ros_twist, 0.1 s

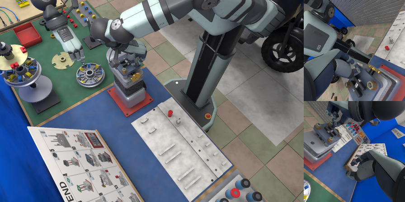R 614 -78 293, -1 0 -100, 0 100 0, 10, tips 12 23 104, 13 56 105, 6 36 62, -9 34 55. L 450 37 259, 0 0 -100, 97 -26 0, 0, tips 12 -29 104, 15 -38 101, 5 -36 58, -8 -34 52. Base. Camera 723 451 880, -31 -37 -88, -80 59 4

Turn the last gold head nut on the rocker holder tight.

right_twist: {linear: {x: 0.000, y: 0.000, z: 0.000}, angular: {x: 0.00, y: 0.00, z: 0.00}}
right_gripper: {position: 0.010}
right_thumb: {thumb_x: 0.000, thumb_y: 0.000, thumb_z: 0.000}
right_index: {index_x: 0.000, index_y: 0.000, index_z: 0.000}
right_middle: {middle_x: 0.000, middle_y: 0.000, middle_z: 0.000}
right_ring: {ring_x: 0.000, ring_y: 0.000, ring_z: 0.000}
left_twist: {linear: {x: 0.000, y: 0.000, z: 0.000}, angular: {x: 0.00, y: 0.00, z: 0.00}}
left_gripper: {position: 0.011}
left_thumb: {thumb_x: 0.000, thumb_y: 0.000, thumb_z: 0.000}
left_index: {index_x: -0.002, index_y: -0.021, index_z: 0.001}
left_middle: {middle_x: 0.003, middle_y: 0.002, middle_z: 0.031}
left_ring: {ring_x: 0.001, ring_y: -0.002, ring_z: 0.024}
cmd_vel: {linear: {x: 0.000, y: 0.000}, angular: {z: 0.00}}
